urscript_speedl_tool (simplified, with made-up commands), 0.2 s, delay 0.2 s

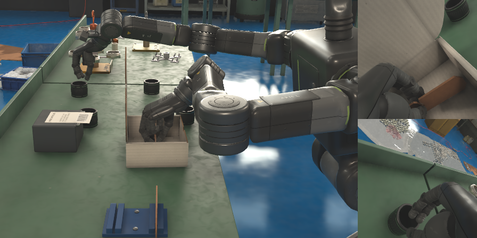R -308 472 1565, -5 100 4, -82 -7 56, 13, tips 15 33 125, 24 61 125, 7 61 125, -10 40 66, -21 39 59. L -47 512 1140, -10 100 0, 99 10 7, 2, tips 14 -38 124, 24 -54 125, 7 -55 126, -10 -43 56, -22 -42 51. Base. Camera 548, 1 37 93, 100 -3 0

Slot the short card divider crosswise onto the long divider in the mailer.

right: speedl(in_tool([0.000, 0.000, 0.000, 0.00, 0.00, 0.00]), a=5)
right: rq_move(222)
right: set_thumb([0.000, 0.000, 0.000])
right: set_index([0.000, 0.000, 0.000])
right: set_middle([0.000, 0.000, 0.000])
right: set_ring([0.000, 0.000, 0.000])
right: set_little([0.000, 0.000, 0.000])
left: speedl(in_tool([0.000, 0.000, 0.000, 0.00, 0.00, 0.00]), a=5)
left: rq_move(239)
left: set_thumb([0.000, 0.000, 0.000])
left: set_index([0.000, -0.007, 0.000])
left: set_middle([0.000, -0.015, 0.000])
left: set_ring([0.001, 0.002, 0.016])
left: set_little([0.000, 0.005, 0.014])
set_base([0.000, 0.000, 0.00])
